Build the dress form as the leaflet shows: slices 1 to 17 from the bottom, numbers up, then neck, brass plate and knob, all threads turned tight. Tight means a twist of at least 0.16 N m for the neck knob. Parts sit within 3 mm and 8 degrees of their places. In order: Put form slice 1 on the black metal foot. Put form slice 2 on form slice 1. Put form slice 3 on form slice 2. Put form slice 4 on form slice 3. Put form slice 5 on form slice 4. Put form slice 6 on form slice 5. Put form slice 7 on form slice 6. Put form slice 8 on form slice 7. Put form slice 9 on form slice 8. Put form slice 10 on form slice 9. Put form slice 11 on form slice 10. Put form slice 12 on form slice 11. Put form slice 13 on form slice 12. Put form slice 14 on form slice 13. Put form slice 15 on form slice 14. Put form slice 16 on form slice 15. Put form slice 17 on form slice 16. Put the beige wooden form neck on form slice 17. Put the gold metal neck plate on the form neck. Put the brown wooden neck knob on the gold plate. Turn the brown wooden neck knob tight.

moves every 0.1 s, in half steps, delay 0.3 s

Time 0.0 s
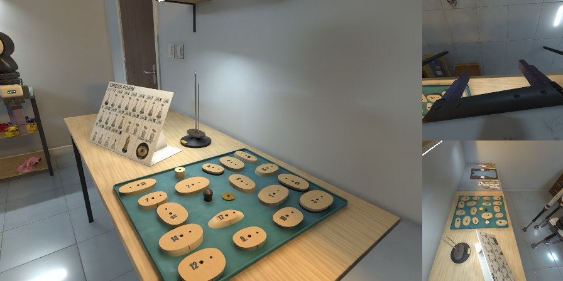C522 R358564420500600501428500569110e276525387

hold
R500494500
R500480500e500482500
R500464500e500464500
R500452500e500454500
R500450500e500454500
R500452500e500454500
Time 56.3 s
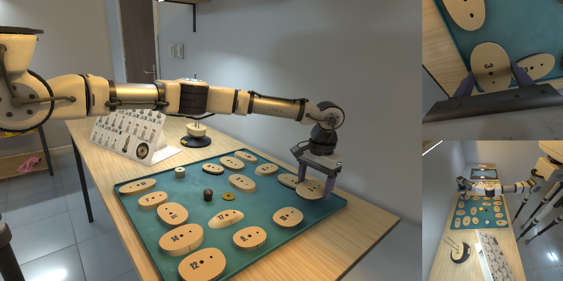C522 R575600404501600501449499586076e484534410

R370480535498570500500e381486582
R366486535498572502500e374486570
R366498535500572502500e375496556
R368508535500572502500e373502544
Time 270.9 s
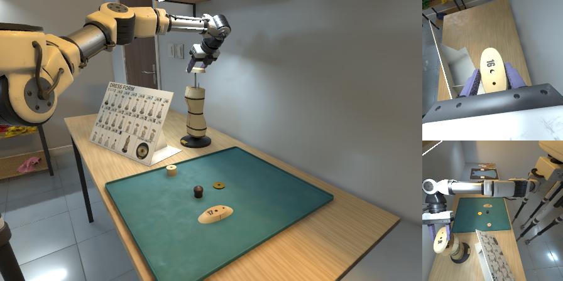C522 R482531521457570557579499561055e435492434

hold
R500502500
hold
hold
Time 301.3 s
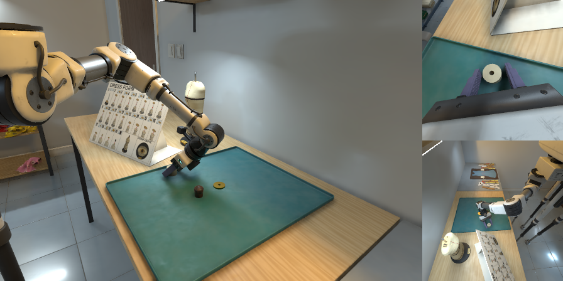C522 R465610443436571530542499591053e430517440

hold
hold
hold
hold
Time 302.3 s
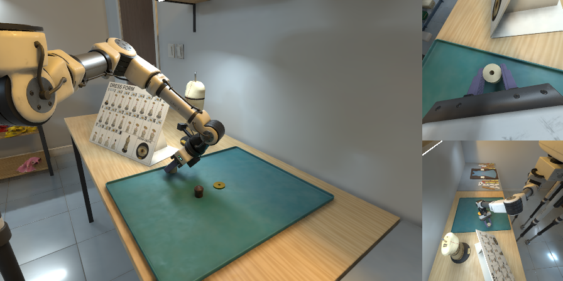C522 R466604444436571530542499591035e430511440

R534388564498520498500e487424481
R537388570498522496500e487432479
R537392574498522496500e489444481
R537394576500522498500e493450480
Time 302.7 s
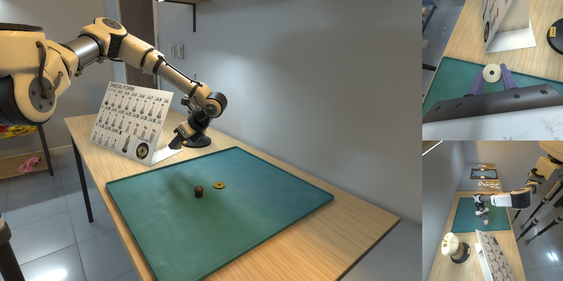C522 R471582454442572536552499585035e426497437

R539396578500520500500
R539398582500520500500e500486494
R538400586502520500500e504494498
R532406590502518500500e514490493
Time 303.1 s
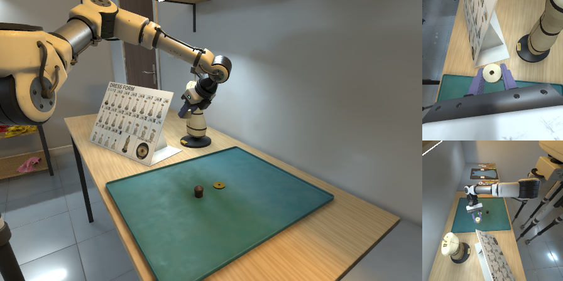C522 R479558470449574544565500576035e424486433

R527410598502516502500e523488490
R519418605504514502500e532492492
R506430614506510502500e534502496
R494442619506508504500e538514499
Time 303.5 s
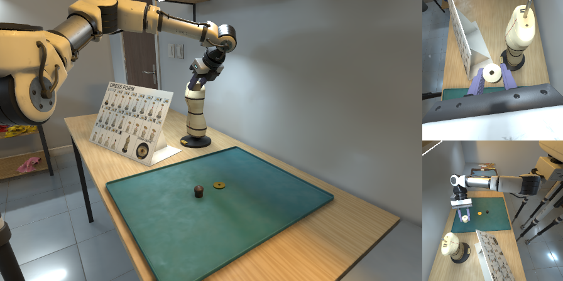C522 R486537489455574550574500567035e427484432

R483466609504506504500e534522504
R478488590504504502500
R478504562504504502500
R482510535
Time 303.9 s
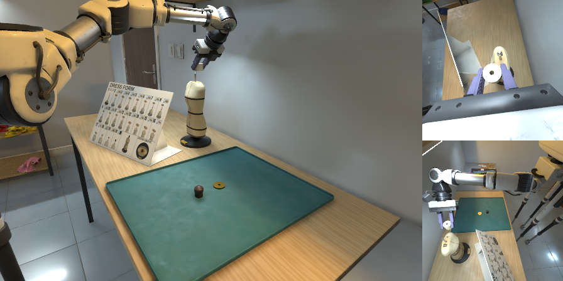C522 R485524513456572554578500563035e435486431

R491510515
hold
R500502500
hold
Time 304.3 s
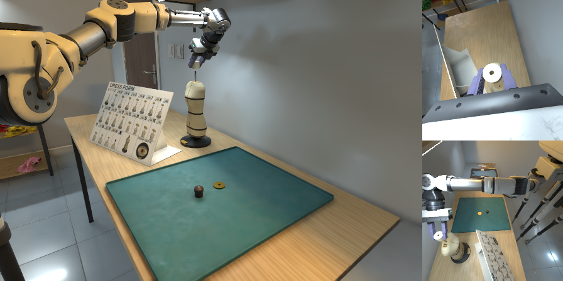C522 R481525522457570556579499561035e436490433

hold
R500506500
R502514500
R502518500
R500520500
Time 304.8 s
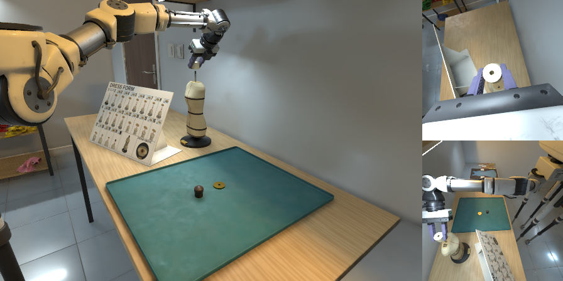C522 R481526522457570557579499561035e436490433

R498518500
R500516500
R502512500
R502510500
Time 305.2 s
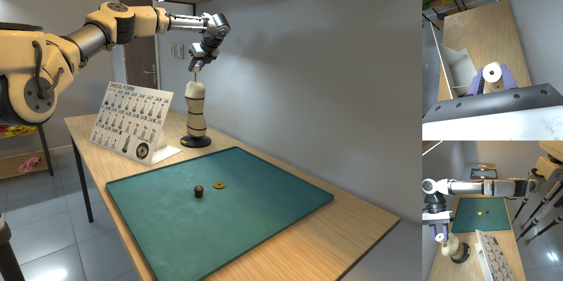C522 R481530522457570557579499561035e435492433

hold
hold
R502502500
R502496500
R502494500
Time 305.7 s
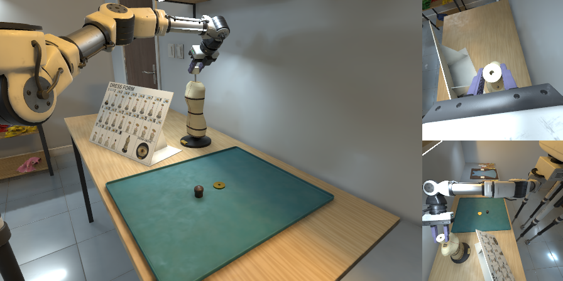C522 R481530522457570557579499561035e435492434

R500496500
R500502500
R500508500
R500510500
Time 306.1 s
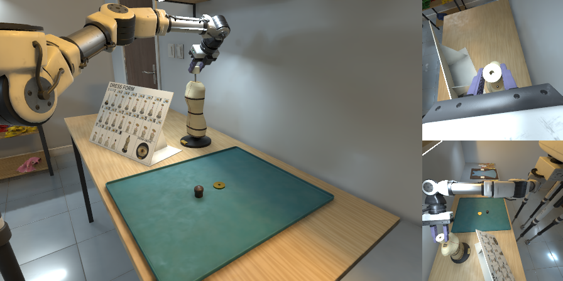C522 R482530522457570556579499561035e435492434

R500508500
hold
hold
hold
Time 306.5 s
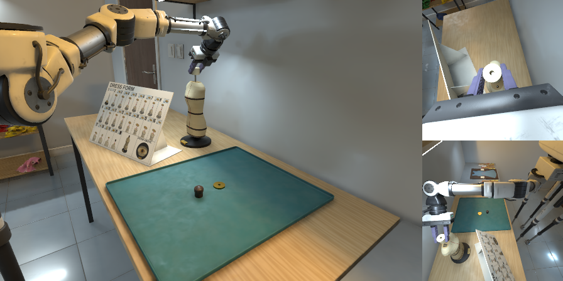C522 R482531522457570556579499561035e435493434

R500512500e502500500
R500526500e500504502
R500530500
R498526500
R500522500
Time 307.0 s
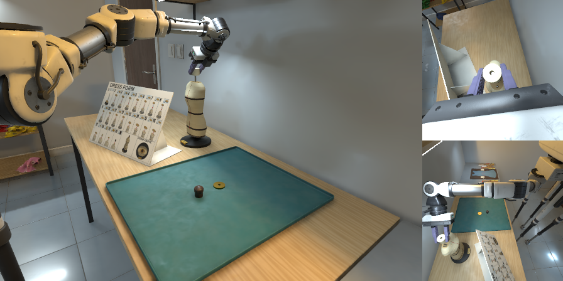C522 R482533522457570557579499561035e435493434

R500516500
R500510500
hold
hold
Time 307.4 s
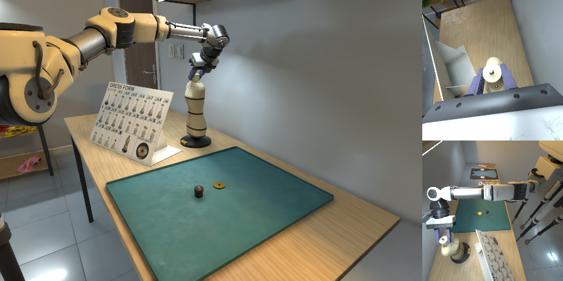C522 R482539522457570557579499561035e435495435

R500504500500500500516
hold
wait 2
R500500502
hold
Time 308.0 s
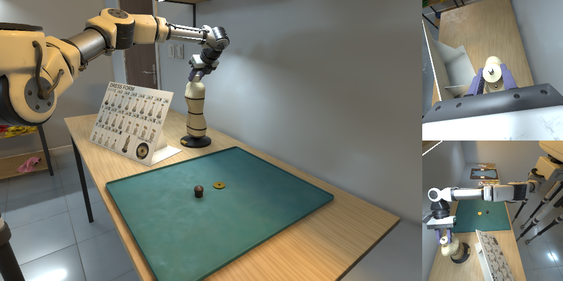C522 R482539522457570557579499561037e434495435

R504496494
R511496485
R524492468
R541488447
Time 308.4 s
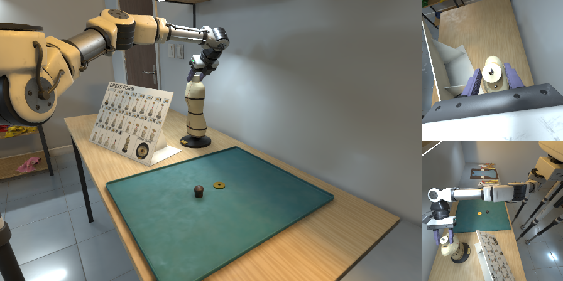C522 R482539522457570557579499561051e434495435

R550488435498498498500e517480487
R548494431496498498500e519482489
R538506431494498496506e510488493
R528526434491496493500
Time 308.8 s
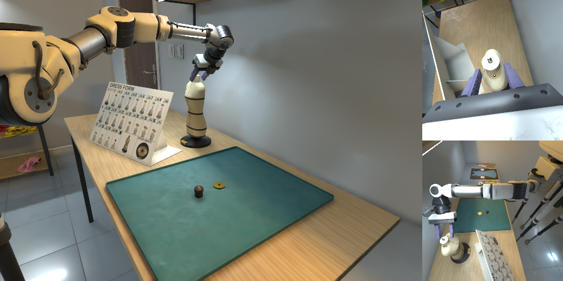C522 R488537514457570557579499561051e436492433

R523546426487494491500
R522564412483494487500
R523574398479492483500e481518511
R525578392479492481500e483520511
